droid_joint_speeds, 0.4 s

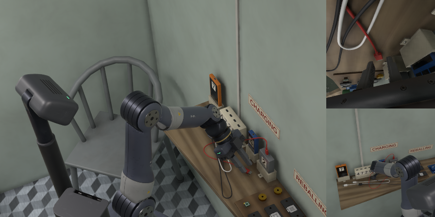R joints 21 20 104 -48 57 -74, 370 -269 27, -10 -63 -77, 99 -16 0, 28. Torso joints 364. Base. Camera -796 -705 1475, 62 39 -68, 44 -89 -11

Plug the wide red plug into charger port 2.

[-0.03, 0.05, -0.02, 0.00, 0.07, 0.09, 0.75, 0.000, 0.000, 0.000, 0.000]
